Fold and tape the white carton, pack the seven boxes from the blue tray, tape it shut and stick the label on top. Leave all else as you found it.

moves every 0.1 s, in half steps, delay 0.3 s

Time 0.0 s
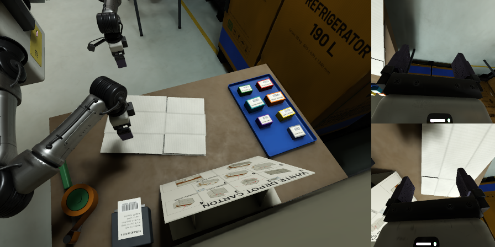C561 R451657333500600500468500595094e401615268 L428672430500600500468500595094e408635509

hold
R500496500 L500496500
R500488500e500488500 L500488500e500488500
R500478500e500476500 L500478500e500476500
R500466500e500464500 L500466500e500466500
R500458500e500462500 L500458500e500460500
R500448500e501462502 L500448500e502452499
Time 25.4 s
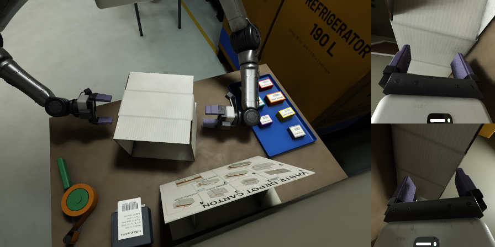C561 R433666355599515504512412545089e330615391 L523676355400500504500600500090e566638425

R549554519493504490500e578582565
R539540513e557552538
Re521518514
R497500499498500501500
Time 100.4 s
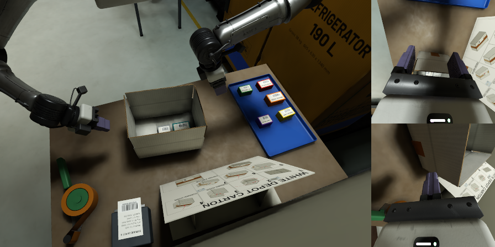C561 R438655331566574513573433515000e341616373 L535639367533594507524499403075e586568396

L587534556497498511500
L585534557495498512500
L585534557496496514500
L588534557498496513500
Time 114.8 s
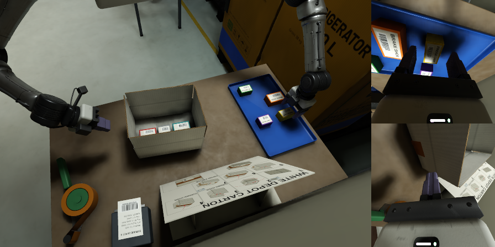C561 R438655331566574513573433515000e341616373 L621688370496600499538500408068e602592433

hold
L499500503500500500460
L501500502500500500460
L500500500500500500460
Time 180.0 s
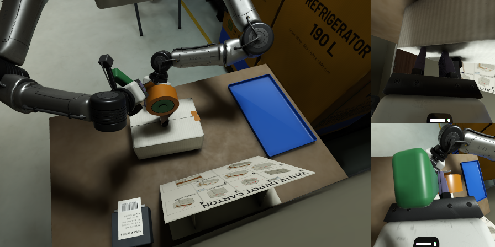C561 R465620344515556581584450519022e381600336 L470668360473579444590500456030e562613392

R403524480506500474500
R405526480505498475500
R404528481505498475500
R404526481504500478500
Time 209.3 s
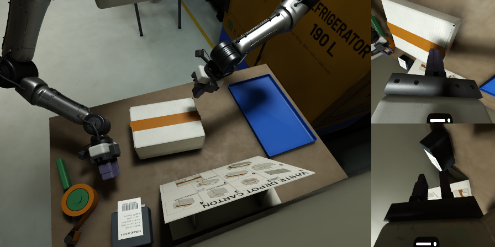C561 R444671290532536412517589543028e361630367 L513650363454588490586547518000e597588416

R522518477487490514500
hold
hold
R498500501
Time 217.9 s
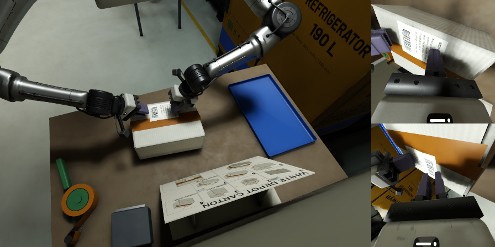C561 R465665353566571526430570485012e360601345 L492670359454588490586547517000e581603401

R497522499 L492506498502500499500
L475506495
L457506491
L445506491
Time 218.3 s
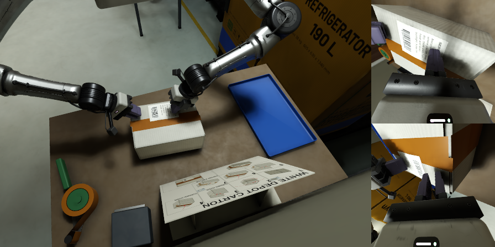C561 R459668352566574514427567485012e353600349 L492670359454588490586547517000e581603401

L442506493
L444506494
R503506501 L448506492
L449506493
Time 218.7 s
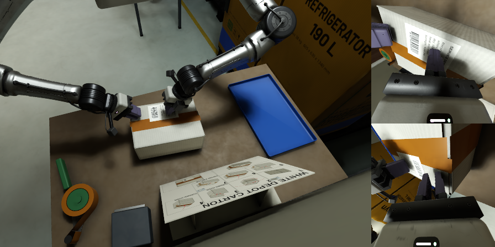C561 R459668352565574513427567485012e353601350 L485669357455589490587546518000e576604398

L449504493e459510474
L447504494e459508474
L457504496
L477504499
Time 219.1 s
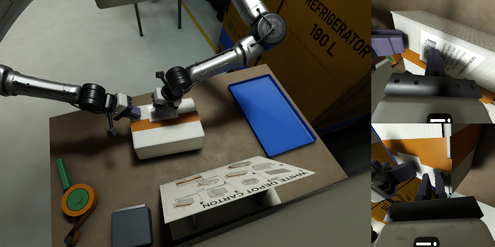C561 R458668352565574513427567485012e353601350 L476669355455589490587546518000e569607393

L493504499
hold
hold
R497490499 L501488502
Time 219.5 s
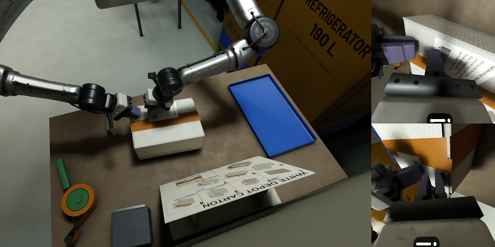C561 R458668352565574513427567485012e353601349 L469669354455589490587546518000e563608389

R489474497e487476498 L512470505
R470450491 L535444511
R453436484499500498540 L560428518500500500540
R439434480500500500540 L570434524500500500540
R435440480500500500540 L572450529500500500540e568456538
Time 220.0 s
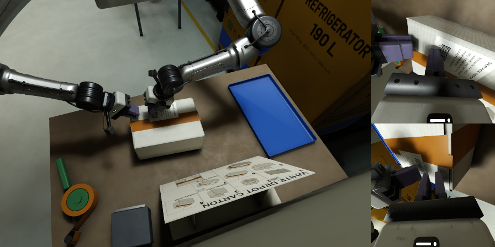C561 R457665352565574514427567485012e352599349 L471665355454588491587547517000e565607389

R432442480500500500540 L572458529500500500540
R437446479502500499540 L572458529500500500540
R461464487502500499540 L572460529502500499540
R486486496500500500540 L572460529502500499540
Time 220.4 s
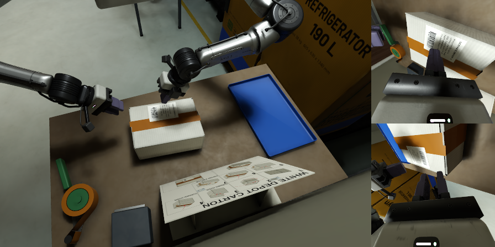C561 R444651347566574513427567484024e341587354 L485653360454588490587547518000e578598396

R503500501500498500540 L572458529500500500540
R502502499500498500539 L569460527500500500540e551456561
R500502500500500500500 L542478518500502500540
L514494506500502500540
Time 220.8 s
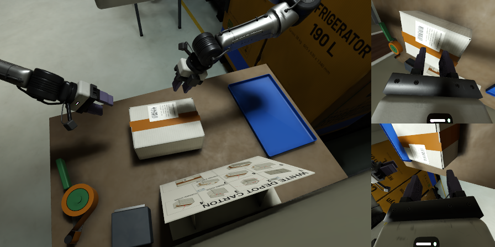C561 R437645345566574513427567485060e333581361 L500644366454588490587547518036e591590407

L498500501500500500535
hold
L500500500
hold
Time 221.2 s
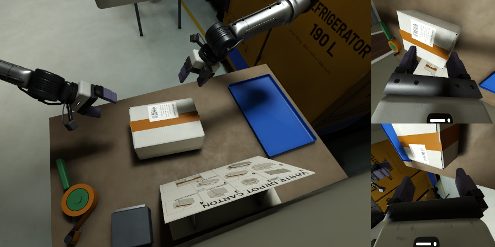C561 R437645345566574513428567484094e334581360 L507640370454588490587547517072e598584416

hold
hold
hold
hold
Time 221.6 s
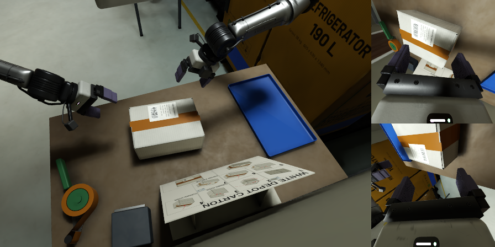C561 R437645345566574513428567484094e334581360 L507640370454588490587547517094e598584416

hold
hold
hold
hold
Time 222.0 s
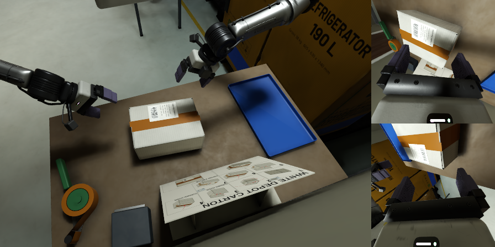C561 R437645345566574513428567484094e334581360 L507640370454588490587547517094e598584416

hold
hold
hold
hold
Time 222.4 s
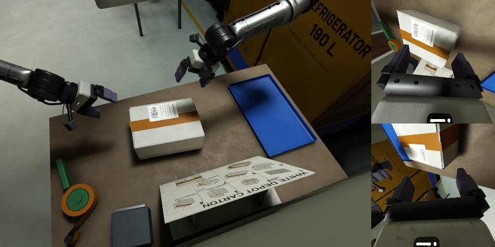C561 R437645345566574513428567484094e334581360 L507640370454588490587547517094e598584416

done
